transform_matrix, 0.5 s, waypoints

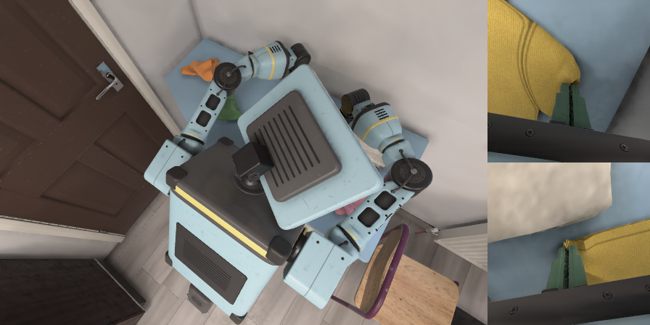R 599 -111 843, 0 0 -100, -100 2 0, 3. L 675 155 856, 1 0 -100, 100 -2 1, 2. Base. Camera 3 -142 1746, 26 30 -92, 57 -81 -10
right matrix: -0.021 -1.000 0.004 0.599 -1.000 0.021 -0.002 -0.111 0.002 -0.004 -1.000 0.843; gripper: 0.003
left matrix: 0.018 1.000 0.011 0.675 1.000 -0.018 0.000 0.155 0.000 0.011 -1.000 0.856; gripper: 0.002
base: 0.000 0.000 0.000

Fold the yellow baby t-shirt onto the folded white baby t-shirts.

right matrix: -0.014 -0.999 0.033 0.595 -1.000 0.014 0.000 -0.111 -0.001 -0.033 -0.999 0.857; gripper: 0.004
left matrix: 0.013 0.999 0.038 0.657 1.000 -0.013 -0.005 0.155 -0.005 0.038 -0.999 0.889; gripper: 0.004
